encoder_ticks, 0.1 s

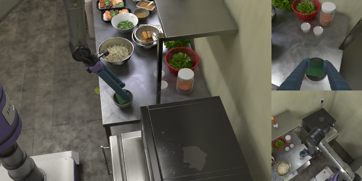R joints -13 53 131 0 -30 0, 683 144 116, 41 9 -91, 22 -98 0, 53. Torso joints 381. Camera 653 -907 1402, 6 63 -78, 99 -14 -4
1906,2656,3542,2050,1708,2045,53,381

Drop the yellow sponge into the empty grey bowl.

1906,2598,3549,2052,1752,2042,93,381
